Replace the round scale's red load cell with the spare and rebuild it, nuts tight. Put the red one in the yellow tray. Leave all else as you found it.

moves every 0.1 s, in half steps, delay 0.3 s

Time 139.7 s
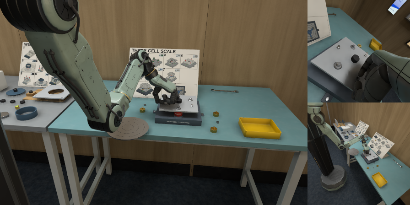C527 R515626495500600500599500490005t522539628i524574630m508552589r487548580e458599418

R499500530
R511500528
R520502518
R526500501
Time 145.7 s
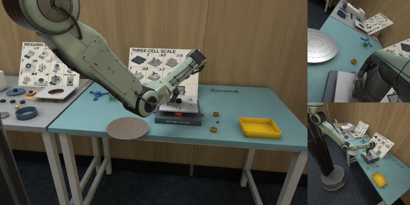C527 R515623499498600501416498554001t522542628i524570630m508553578r487550569e487587423

R442498501500554500500
R446500499500554500500
R447502501500554500500
R447508501500552500500
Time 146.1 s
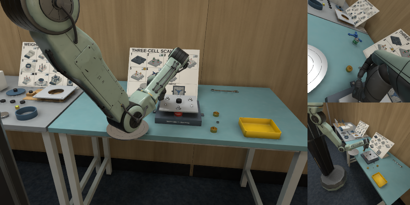C527 R502620499499600501439499579001t522542628i524570630m508553578r487550569e474597414

R447512501500552500500
R451516502500554500500
R453520501500554500500
R458530501500554500500
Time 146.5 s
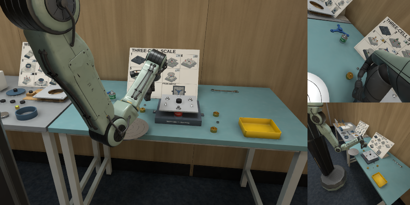C527 R490620499500600501477499597001t522542628i524570630m508553578r487550569e461604405

R462540502499554498500
R468550500499552498500
R476556499500552500500
R485560501500548500500t501502500i501496498
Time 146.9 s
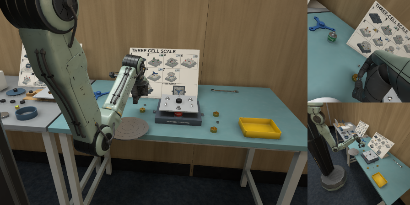C527 R478625500500600500523500597001t522542628i524570630m508553578r487550569e451607397

R492558501500540500500
R496544500500524500500
R497526499i500497499
R500510500500502500500t500501500i500499500
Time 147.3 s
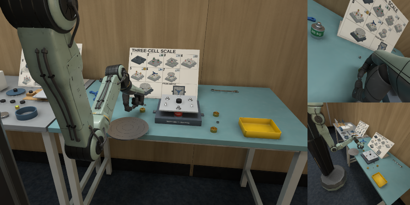C527 R473637500500600500559500581001t522541628i524569630m508553578r487550569e446609393

Rt500500499i500501500
R500500500t500499500
Ri500501500
Rt500499500i500501500
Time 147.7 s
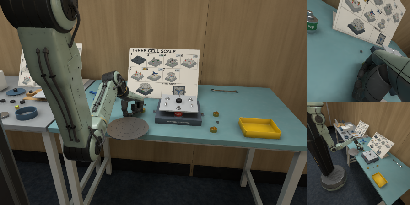C527 R472644500500600500568500574001t522541629i524569630m508553578r487550569e445609392

Rt500497500i499504500
Rt500495500i499505500
Rt500497500m500500502r500499502
Rt500499500m500499506r500498506
